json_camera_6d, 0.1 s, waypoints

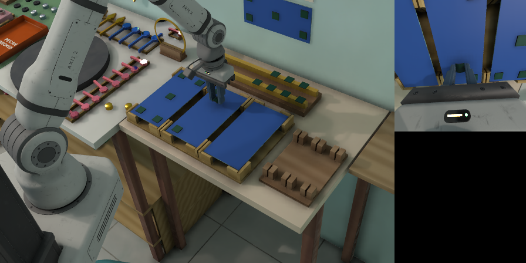R 57 -99 1363, 12 70 71, -76 -39 52, 22. Base. Camera 962, -11 -70 -71
{"arm": {"position": [0.057, -0.099, 1.363], "rotation": [-0.637, 0.600, -0.484, -0.762, -0.391, 0.517], "gripper": 0.022}, "base": [0.000, 0.000, 0.000]}

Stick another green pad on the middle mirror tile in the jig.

{"arm": {"position": [0.029, -0.066, 1.353], "rotation": [-0.638, 0.597, -0.486, -0.759, -0.383, 0.526], "gripper": 0.022}, "base": [0.000, 0.000, 0.000]}
